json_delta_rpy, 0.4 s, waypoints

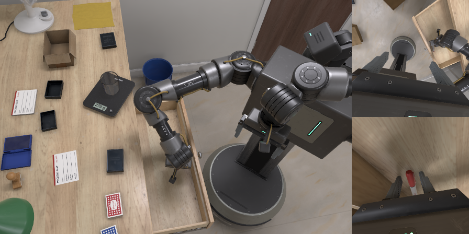R 378 -315 17, -21 -12 -97, 49 -87 0, 46. L 381 -70 524, 0 0 -100, 0 -100 0, 110. Camera 861 -81 1276, -47 -26 -84, -56 83 5

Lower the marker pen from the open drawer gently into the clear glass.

{"right": {"position": {"x": 0.6, "y": 0.4, "z": 1.0}, "rotation": {"roll": 0.1, "pitch": -0.2, "yaw": 0.0}, "grip": 0.00}, "left": {"position": {"x": -0.1, "y": -0.1, "z": 0.1}}}
